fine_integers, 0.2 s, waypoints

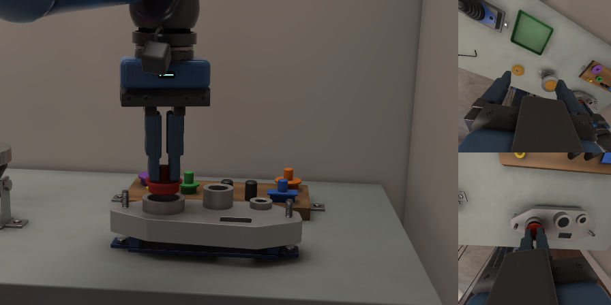R 309 -389 94, 0 0 -100, 0 -100 0, 11. L 531 -68 272, 0 0 -100, 0 -100 0, 94. Camera -465 -317 293, 96 -18 -23, -18 -98 3
30861,-38892,9448,-31413,14,36,1150,53071,-6804,27234,-31416,0,1,9400

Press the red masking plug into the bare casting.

30873,-38897,8718,-31424,13,7,0,53097,-6827,27220,-31415,0,2,9400
